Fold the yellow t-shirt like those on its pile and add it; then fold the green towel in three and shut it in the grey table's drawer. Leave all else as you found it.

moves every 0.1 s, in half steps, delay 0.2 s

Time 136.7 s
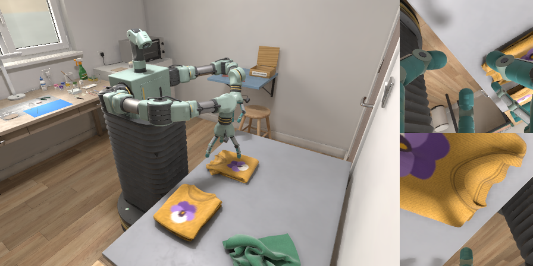C530 R523657479496600502414496551142t500418646i572541646m429541646e460592450 L541646537490589456586485451047t500532647i528484647m473484646e538598633

hold
hold
R496498498
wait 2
R479494489500490496500t500502501i496498502m503498502 L497500486505500498500
R463490480499480491500t500508503i489494504m510494504 L500502470510500498500
R450486470498470488500t500505500i495497500m504498500 L499504456515500495500
R447486467497468486500m505497499 L498506449517500496500
R447486467496468488500t500500498i500500498m499501498 L496506446517500496500
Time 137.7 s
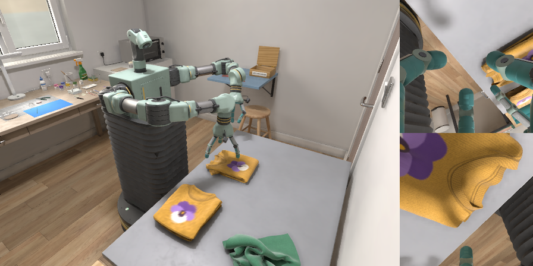C530 R520656478498600502412497547141t500421648i568539648m432539648e457592447 L541647535491590458586486451047t500532647i528484647m473484646e539598630

R448484469498468488500t500505499i498499499m501500499 L497508445517500496500t500502500i502499500m498499500
R449484472498468488500t500504500i497498500m502499499 L497508440515500495500
R448486469498468488500t500507500i496498500m506496499 L496510433515498495500t500504500i503498500m496498500
R448486469498468488500t500503500i496498500m503498500 L494510422515498495500t500504500i503498500
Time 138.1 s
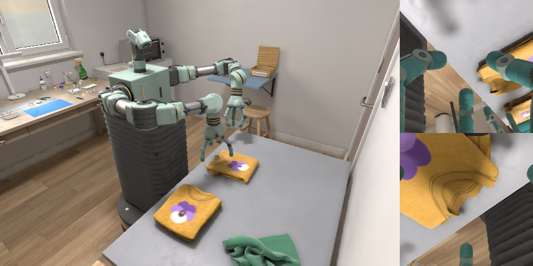C530 R512654472505600501404505529132t500426647i564537647m436537647e447590438 L542648526492594467585489449048t500532647i528484647m472484646e543595616

R449486468498468488500t500506500i493496500m504498500 L491512412515498495500i503498500m497498500
R448484469498468488500t500507500i496498500m504498500 L489514402515500495500t500504500i504498500m496498500
R448486469498470488500t500508500i496498500m507496500 L489514398515500495500
R448486469498470488500t500507500i496498500m504498500 L489514398515500495500t500504500i504498500m496498500
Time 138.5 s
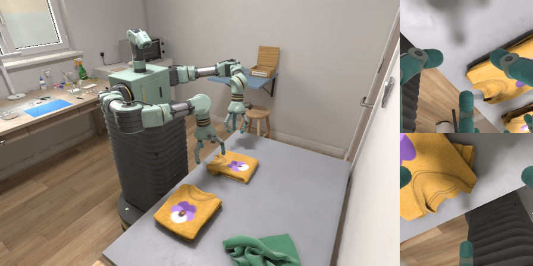C530 R504652467512599501401512510120t500432647i558534647m441534647e436589431 L541651514494597475586492449057t500537647i531482647m469482646e544593599

R448486469498468488500t500506500i493496500m504498500 L488516400515498495500t500503500i503498500m497498500
R448486469496468488500t500505500i496498500m504498500 L488516404515498495500t500505500i505497500m496497500
R450484470496468488500t500506500i496498500m507496500 L489518408515498495500i503498500m497498500
R450484470496470488500t500505500i496498500m504497500 L488518419514500497500t500505500i505497500m495497500
